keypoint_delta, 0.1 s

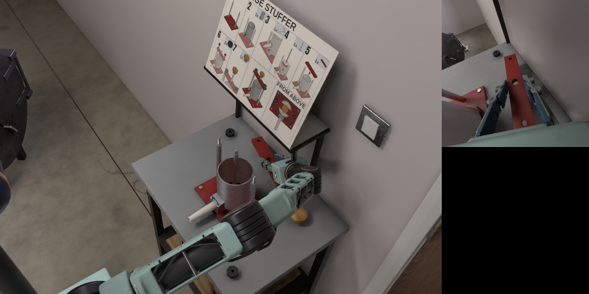R 181 1154 922, -26 62 74, 94 -1 34, 39. Base. Camera 1224, 1 76 65, 100 -1 0

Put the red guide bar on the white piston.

R505471458503500500485500496 B500500500
